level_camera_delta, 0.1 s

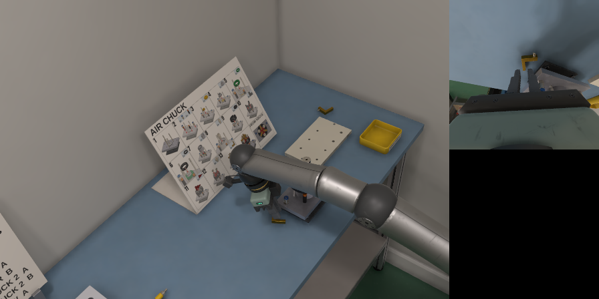R 36 1205 969, 34 94 -5, 16 0 99, 15. Base. Camera 1256, -6 70 71, 100 9 0

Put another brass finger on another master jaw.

R500501500500500500500 B500500500
